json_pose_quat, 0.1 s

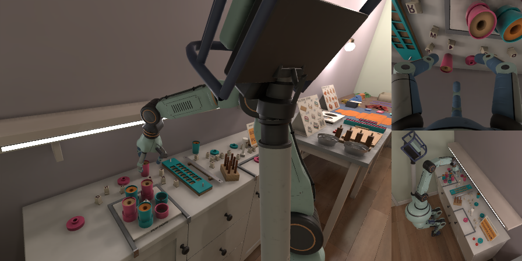R 508 194 134, 32 -1 -95, 38 92 12, 78, tips 0 -47 147, 40 24 147, -41 23 147. Base. Camera -148 510 573, 70 -61 -38, -64 -76 5
{"arm": {"position": [0.508, 0.194, 0.134], "rotation": [0.159, 0.203, 0.966, 0.031], "gripper": 0.078, "thumb": [0.000, -0.047, 0.147], "index": [0.040, 0.024, 0.147], "middle": [-0.041, 0.023, 0.147]}, "base": [0.000, 0.000, 0.000]}

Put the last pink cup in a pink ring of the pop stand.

{"arm": {"position": [0.539, 0.179, 0.130], "rotation": [0.228, 0.229, 0.945, 0.052], "gripper": 0.079, "thumb": [0.000, -0.048, 0.146], "index": [0.041, 0.024, 0.147], "middle": [-0.041, 0.024, 0.147]}}
